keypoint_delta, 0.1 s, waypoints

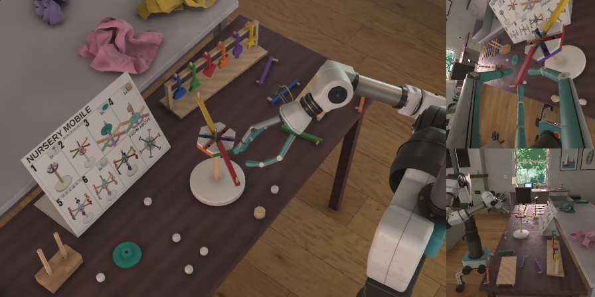R 43 1324 1002, -77 60 -23, 56 80 23, 40, tips 0 -26 199, 23 13 199, -23 13 199. Base. Camera 1574, -1 79 61, 100 1 0

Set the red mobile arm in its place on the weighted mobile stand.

R470459486535564524552533530i499500500m500501500 B500500500
